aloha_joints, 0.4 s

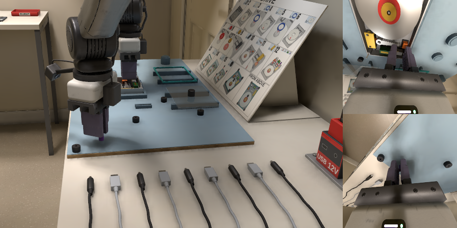R joints 17 40 -122 96 -5 -53 -46, -3 -240 42, 0 0 -100, 30 96 0, 8. L joints -5 27 -87 93 -4 -66 -79, 19 89 51, 0 0 -100, -22 97 0, 18. Torso joints 672. Base. Camera 144 -859 347, 0 92 -40, 100 2 3
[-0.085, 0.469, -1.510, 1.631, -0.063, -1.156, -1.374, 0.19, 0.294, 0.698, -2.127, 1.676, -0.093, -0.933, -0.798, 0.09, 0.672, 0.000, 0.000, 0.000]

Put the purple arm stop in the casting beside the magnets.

[-0.132, 0.561, -1.338, 1.823, -0.005, -1.248, -1.147, 0.15, 0.247, 0.624, -1.987, 1.811, -0.001, -1.146, -0.644, 0.00, 0.672, 0.000, 0.000, 0.000]
